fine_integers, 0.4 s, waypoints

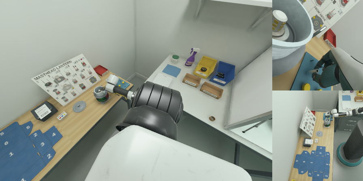R 447 -515 853, -4 -21 -98, 93 -37 4, 0, tips 15 35 123, 17 57 125, 6 44 71, -10 40 63, -21 39 57. Base. Head -69 54. Camera 18 -74 1553, 22 -55 -81, -93 -37 0
44750,-51523,85285,24706,16655,-2266,0,1512,3542,12337,1653,5672,12474,635,4352,7143,-975,3997,6327,-2093,3918,5702,0,0,0,-11960,9404

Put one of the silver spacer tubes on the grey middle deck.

45052,-50797,93477,24301,17189,-2190,0,1655,4658,12064,1751,4671,12184,638,4365,6703,-968,3991,5889,-2071,3919,5427,-5,-5,0,-11948,9396
